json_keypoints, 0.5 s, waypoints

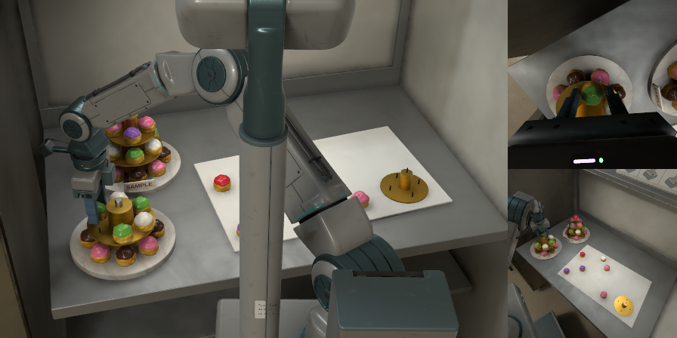R 432 480 79, 0 0 -100, 100 -9 0, 47. Camera -719 163 1068, 79 0 -61, 0 -100 1
{"arm": {"points": [432.3, 479.5, 199.3, 398.6, 482.8, 79.4, 465.3, 476.7, 79.2]}}

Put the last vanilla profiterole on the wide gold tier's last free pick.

{"arm": {"points": [444.9, 463.5, 250.1, 408.7, 467.0, 130.2, 480.4, 460.6, 130.0]}}
